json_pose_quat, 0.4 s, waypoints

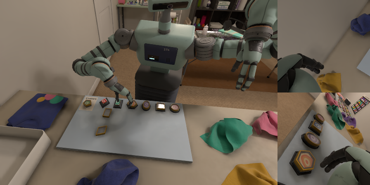R 466 -110 60, 0 0 -100, 15 99 0, 51, tips 13 7 105, 18 71 105, 4 71 105. L 479 291 306, 0 0 -100, -100 0 0, 81, tips 13 10 103, 18 -89 104, 3 -90 105. Base. Camera 925 90 560, -73 -20 -66, -28 96 2
{"right": {"position": [0.466, -0.110, 0.060], "rotation": [0.001, 0.073, 0.997, -0.001], "gripper": 0.051, "thumb": [0.013, 0.007, 0.105], "index": [0.018, 0.071, 0.105], "middle": [0.004, 0.071, 0.105]}, "left": {"position": [0.479, 0.291, 0.306], "rotation": [0.001, 0.707, -0.707, 0.000], "gripper": 0.081, "thumb": [0.013, 0.010, 0.103], "index": [0.018, -0.089, 0.104], "middle": [0.003, -0.090, 0.105]}, "base": [0.000, 0.000, 0.000]}

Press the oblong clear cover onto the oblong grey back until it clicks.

{"right": {"position": [0.523, -0.176, 0.051], "rotation": [-0.002, -0.087, 0.996, 0.000], "index": [0.018, 0.070, 0.105]}, "left": {"position": [0.480, 0.291, 0.306], "rotation": [0.002, 0.707, -0.707, 0.000]}}
